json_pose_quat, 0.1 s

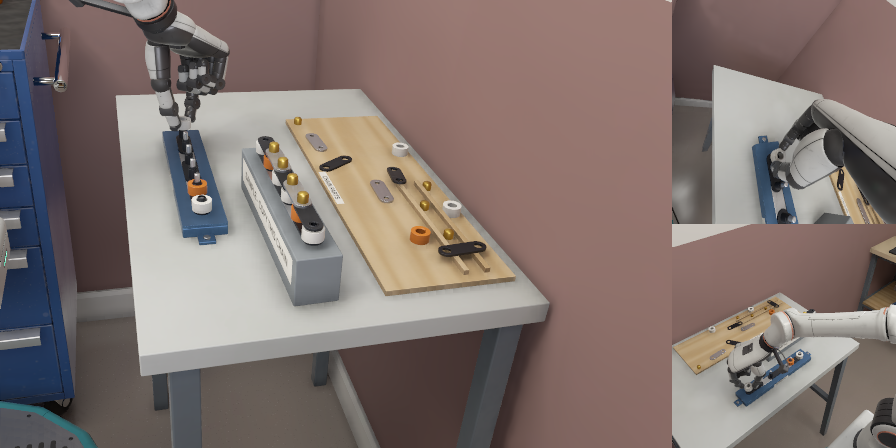R 481 225 915, 3 -6 -100, 64 77 -3, 11, tips 22 44 176, 22 89 178, 10 64 89, -15 61 80, -31 60 72. Base. Camera 373 -928 1392, 28 81 -51, 96 -28 8
{"arm": {"position": [0.481, 0.225, 0.915], "rotation": [0.023, 0.341, 0.939, -0.025], "gripper": 0.011, "thumb": [0.022, 0.044, 0.176], "index": [0.022, 0.089, 0.178], "middle": [0.010, 0.064, 0.089], "ring": [-0.015, 0.061, 0.080], "little": [-0.031, 0.060, 0.072]}, "base": [0.000, 0.000, 0.000]}

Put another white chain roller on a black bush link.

{"arm": {"position": [0.480, 0.225, 0.910], "rotation": [0.024, 0.341, 0.939, -0.024], "gripper": 0.000, "thumb": [0.022, 0.054, 0.174], "index": [0.023, 0.080, 0.176], "ring": [-0.015, 0.062, 0.079]}}
